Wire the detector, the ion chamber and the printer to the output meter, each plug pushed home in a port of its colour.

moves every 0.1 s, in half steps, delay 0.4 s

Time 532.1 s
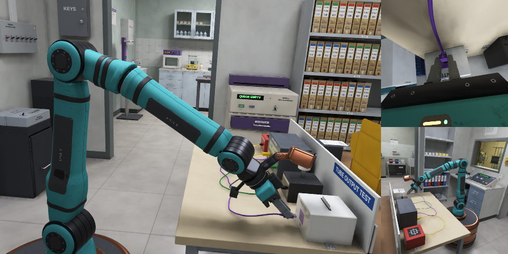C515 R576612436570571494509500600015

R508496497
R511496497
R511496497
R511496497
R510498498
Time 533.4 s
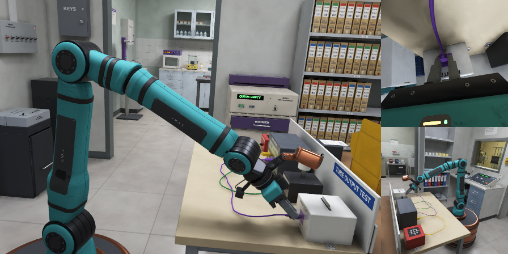C515 R580612435570571494509500600015

hold
hold
R504498501
R496498502
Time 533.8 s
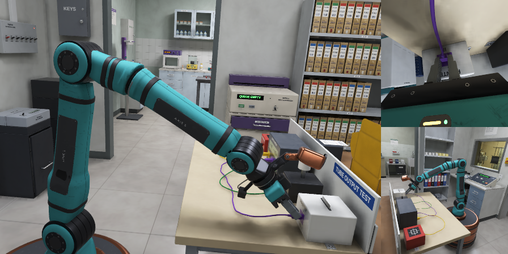C515 R581612435569572494508500600015

R493498502
hold
hold
hold
R496496502
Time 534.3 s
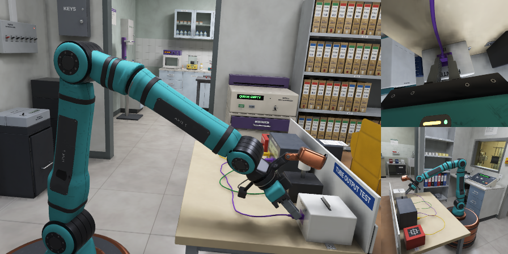C515 R581612435570571494509500600015

hold
hold
R496496502500500500514
R499496501
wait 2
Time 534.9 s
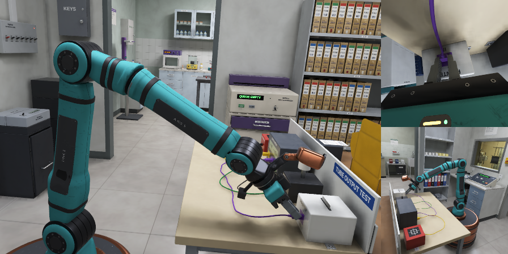C515 R581612435570571494509500600015

hold
hold
hold
hold
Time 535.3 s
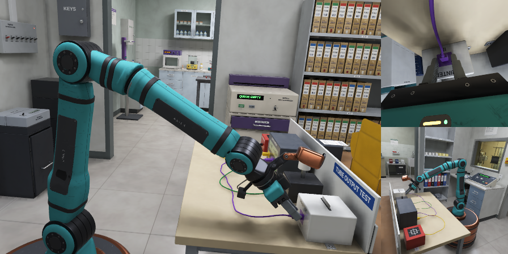C515 R581611435571571494509500600029

R490484502500500500503
R482466502500500500511
R466440504
R452420505500500500513
R441406505
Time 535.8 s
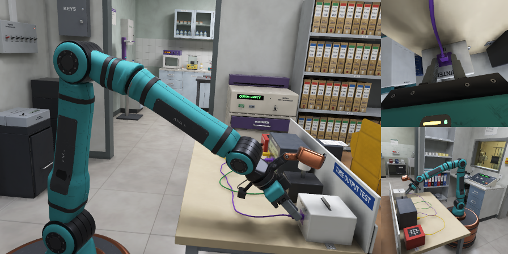C515 R581611435570571494509500600032

R434400507500500500511
R431402507
R434408507500500500505
R445424506
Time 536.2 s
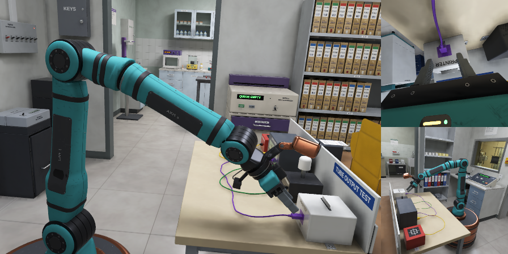C515 R576603436570571494509500600053

R459444503
R476466502
hold
hold
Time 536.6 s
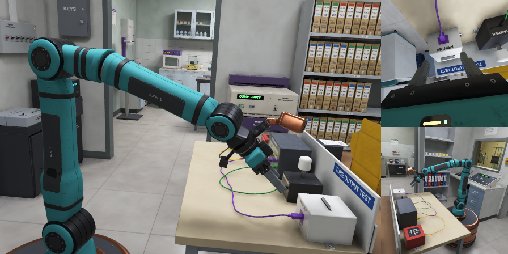C515 R565587437571571494509500600069

hold
hold
hold
hold
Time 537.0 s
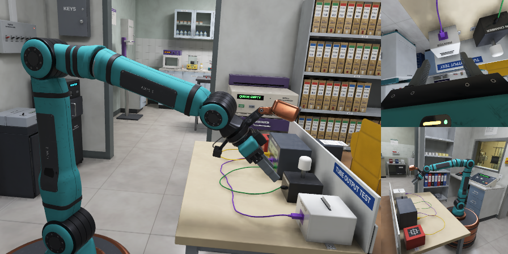C515 R561582437570571494509500600069

hold
hold
hold
hold
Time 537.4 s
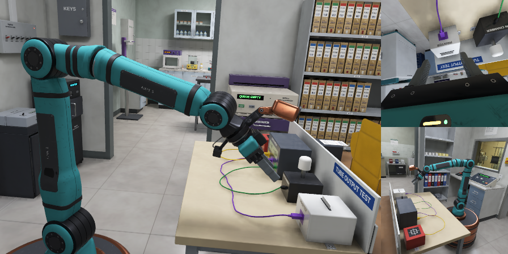C515 R561582437570571494509500600069

hold
hold
hold
hold
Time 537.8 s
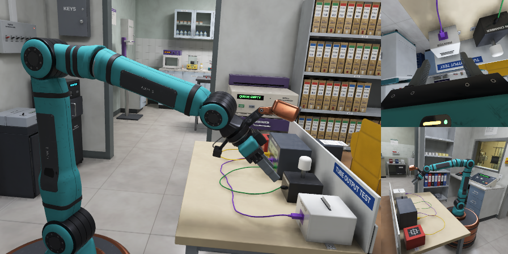C515 R561582437570571494509500600069

done
